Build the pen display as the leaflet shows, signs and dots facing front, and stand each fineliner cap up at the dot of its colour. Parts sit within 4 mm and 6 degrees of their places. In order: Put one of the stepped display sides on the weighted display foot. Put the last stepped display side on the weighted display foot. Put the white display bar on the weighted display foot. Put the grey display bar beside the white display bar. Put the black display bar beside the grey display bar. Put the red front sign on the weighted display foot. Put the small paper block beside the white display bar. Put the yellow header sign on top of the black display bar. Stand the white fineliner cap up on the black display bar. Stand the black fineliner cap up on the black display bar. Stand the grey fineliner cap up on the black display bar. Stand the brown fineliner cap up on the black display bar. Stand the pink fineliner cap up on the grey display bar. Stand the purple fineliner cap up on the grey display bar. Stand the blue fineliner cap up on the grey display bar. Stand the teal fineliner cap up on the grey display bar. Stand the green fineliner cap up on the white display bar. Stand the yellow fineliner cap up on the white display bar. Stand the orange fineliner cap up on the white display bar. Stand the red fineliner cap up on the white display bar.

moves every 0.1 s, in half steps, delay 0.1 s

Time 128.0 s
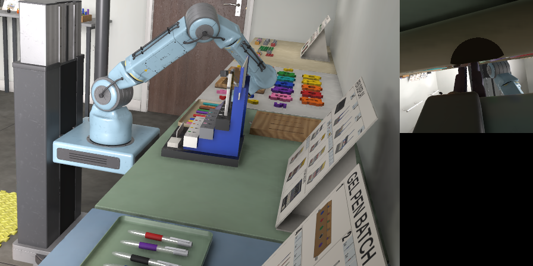C519 R527623683429569516479501402008e504543639

R500474500
R500486500
R500496500
hold
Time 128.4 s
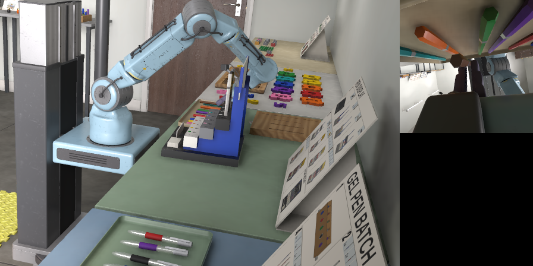C519 R527619683429569516479501402008e503542639

hold
R501478498499500497500
R500452491498500495500
R497424474497500487500
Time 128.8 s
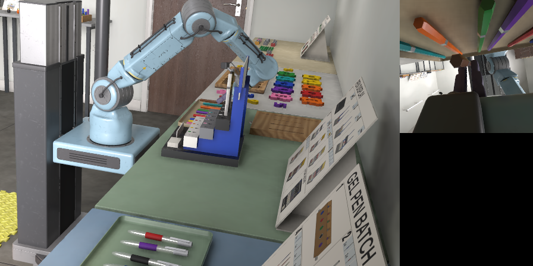C519 R527613682431571516479501402008e499539640

R498408454495500478500
R496406431494498463500e394428499
R496416413492498454500
R494432399490500448500
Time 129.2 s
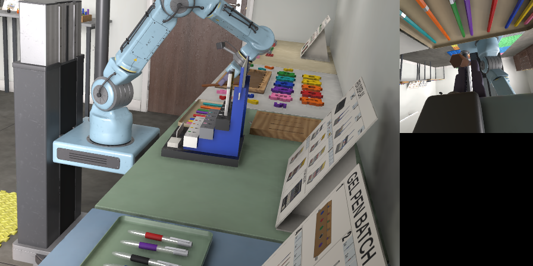C519 R526596671447584513480502402008e484527640

R495444393489500446500
R498452387487498440500
R498456381486500437500
R497464378487500436500
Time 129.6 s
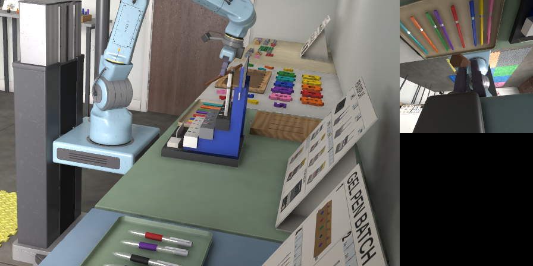C519 R526583644493600504482503402008e451513651

R501470376485500435500
R502476383486500437500
R505480386487500440500
R506488398486500446500
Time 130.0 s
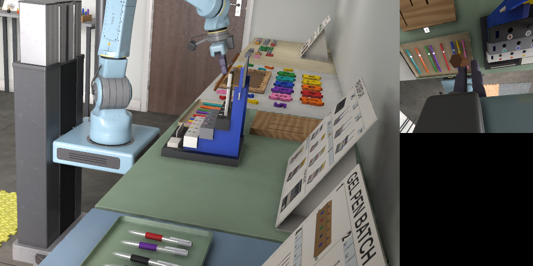C519 R526578621534594496484502401008e441511662

R507494414489500454500
R508500421491502460500
R511506436493502470500
R516512459495502479500
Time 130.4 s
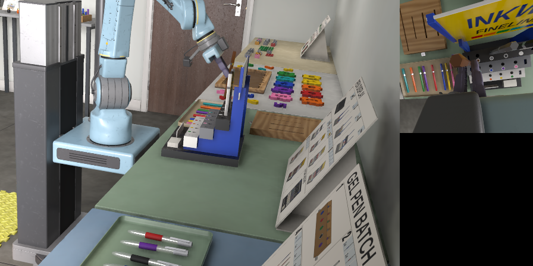C519 R528576602562578489483499401008e440511661

R512512479
R505506494500500496500
hold
hold
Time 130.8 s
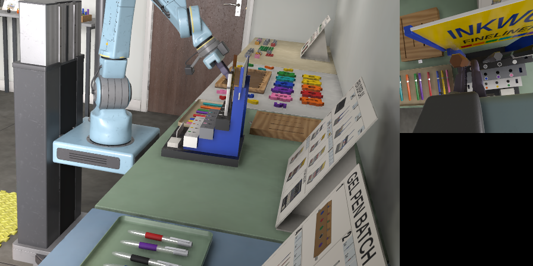C519 R530578598567573487483499401008e441511657

hold
R500504500
R502508501
R501512503
R499512502
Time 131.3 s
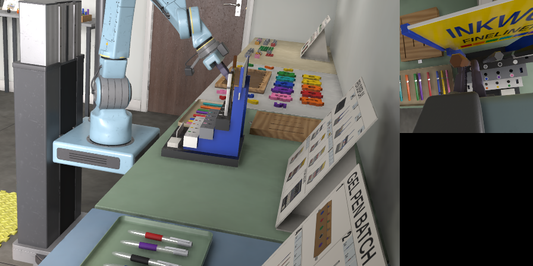C519 R530579598567573488483499401008e441511656

R500510500
R500510500
R500512500
R500510500
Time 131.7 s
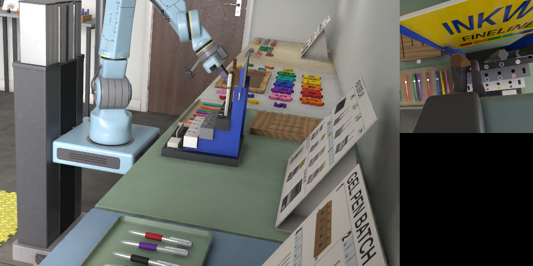C519 R530581598567573488483499401008e441511655

R500510500
R500510500
R500510500
R500510500
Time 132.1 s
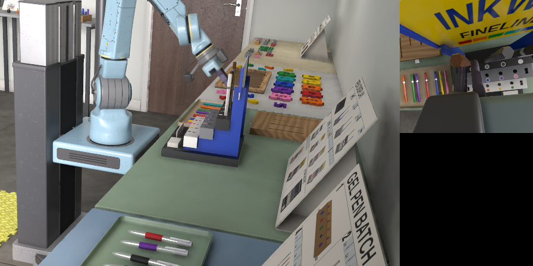C519 R530584598567573488483499401008e442511654

R500510500
R500510500
R499508502
R500506500500500500511
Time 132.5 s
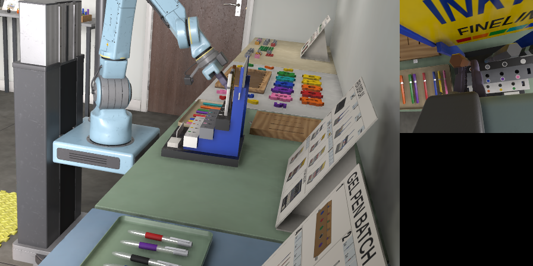C519 R530586598567573488483499401008e442512653

hold
hold
hold
hold
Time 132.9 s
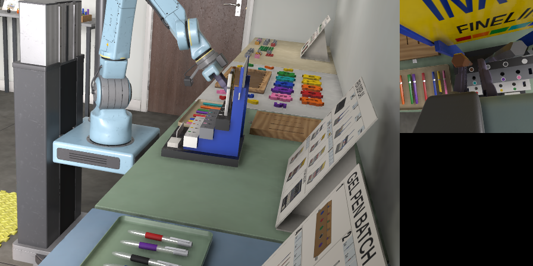C519 R530586598567573488483499401020e442512653

R501500503
R502498505
R502498505
hold
hold
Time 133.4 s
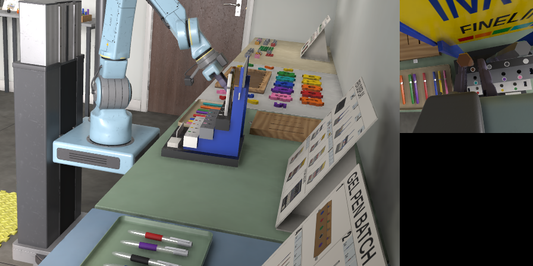C519 R530586599567573488483499401020e442511654

hold
hold
hold
R488488501
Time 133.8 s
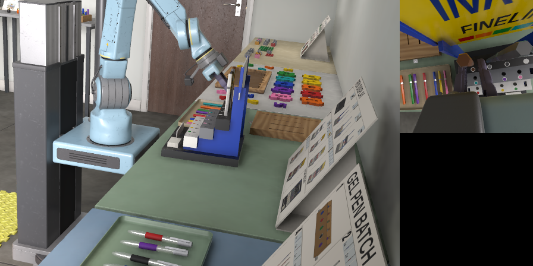C519 R530586599567573488483499401020e442511654

R476478508
R464480532502500505500
R465494554504500515495
R473526569507500530500
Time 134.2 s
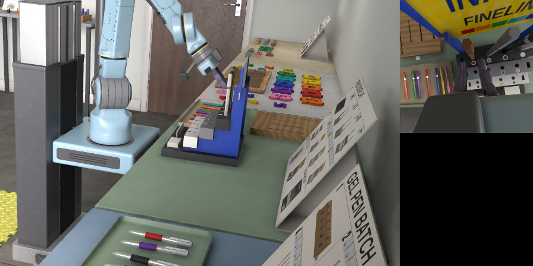C519 R525583602566574488483499401020e439511660

R484558573510500543500
R491568564512500548500
R490562556512502548500
R490558547510502547500
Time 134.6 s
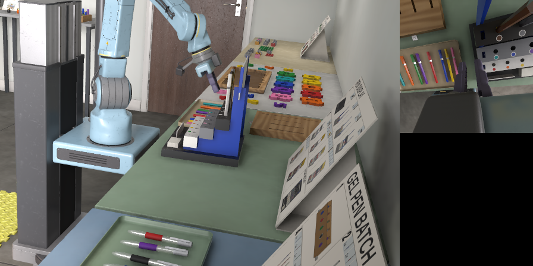C519 R520594618539592494483501402015e441511661

R490560547511502554500
R490564548512502562500
R490566547511502563500
R490564544510502561500
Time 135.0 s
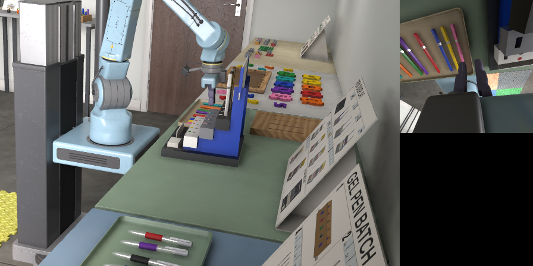C519 R518606627503600500480501402015e450513648

R491556531508500546500
R494544517506500528500
R498526508505500513500
hold
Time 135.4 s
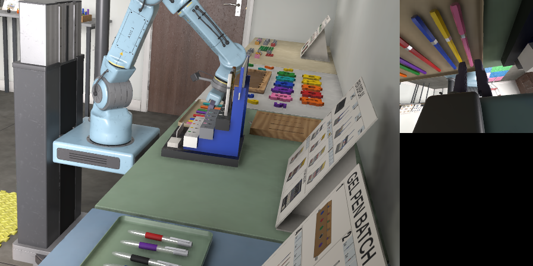C519 R516619634469595507479500402015e468522633

R499500502
hold
hold
R500510500
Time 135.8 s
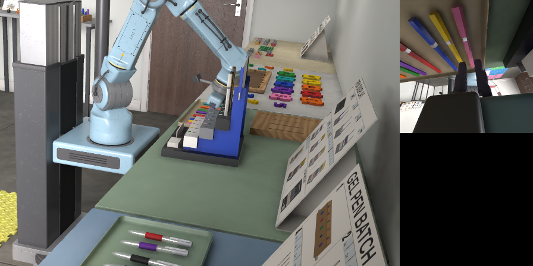C519 R516619635468594507479500402015e468522633

R500522500
R500530500
R500528500498500499497
R498520499
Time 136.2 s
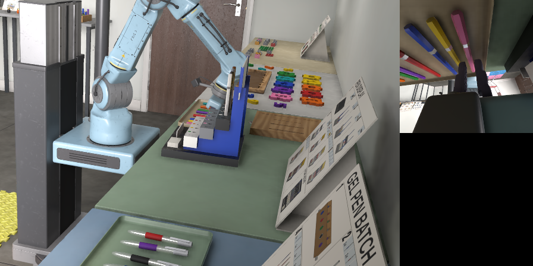C519 R516624635468594507479500402014e471524631

R499508497
hold
hold
R498500499500500500489
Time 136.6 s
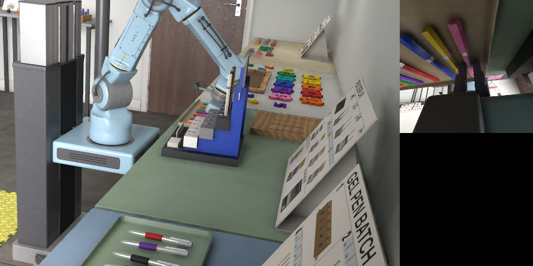C519 R516626634468595506479500402012e472524631

hold
R500500500
hold
hold
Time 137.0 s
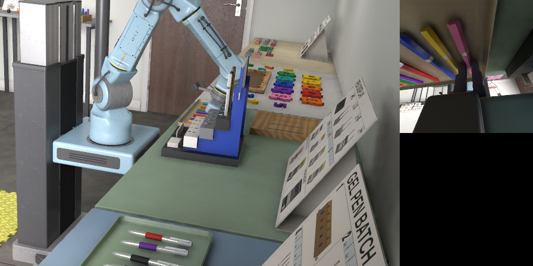C519 R516626634468595506479500402009e472524631

R500492500
R500480500
R500472500
R500472500
